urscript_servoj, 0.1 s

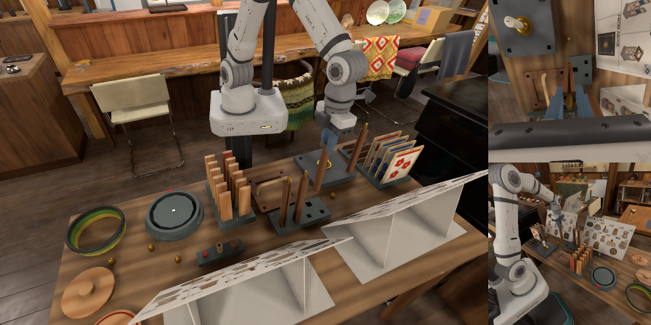R joints -28 22 104 0 53 -77, 510 238 258, 1 0 -100, 97 26 1, 17. Torso joints 544. Base. Camera 1044 -35 693, -74 4 -67, 7 100 -2
servoj([-0.4864, 0.3878, 1.8177, -0.0014, 0.9255, -1.3482])
rq_move(215)
set_torso([0.544])
set_base([0.000, 0.000, 0.0000])

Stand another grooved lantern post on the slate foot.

servoj([-0.5698, 0.3329, 1.9019, 0.0022, 0.9051, -1.2595])
rq_move(255)
set_base([0.000, 0.000, 0.0001])
